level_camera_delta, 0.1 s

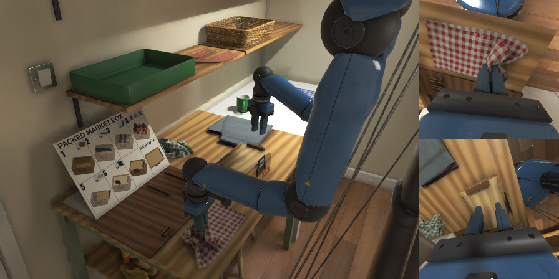R 200 609 1188, 0 100 0, 69 0 -73, 30. L -22 736 779, 6 99 11, -51 12 -85, 11. Base. Camera 815, 0 48 88, 100 0 0

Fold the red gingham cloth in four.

R500500500 L503494504500500500495 B500500500
